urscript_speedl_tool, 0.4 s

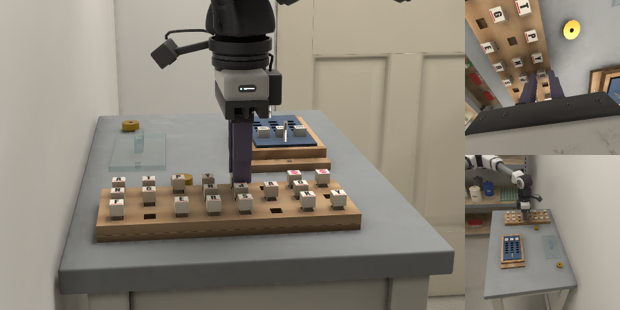R 8 264 790, 0 100 0, -12 -1 99, 24. Base. Camera 1168, 0 30 95, 100 0 0

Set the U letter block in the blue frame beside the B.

speedl(in_tool([0.000, 0.000, 0.006, 0.00, 0.01, 0.00]), a=5)
rq_move(255)
set_base([0.000, 0.000, 0.000])
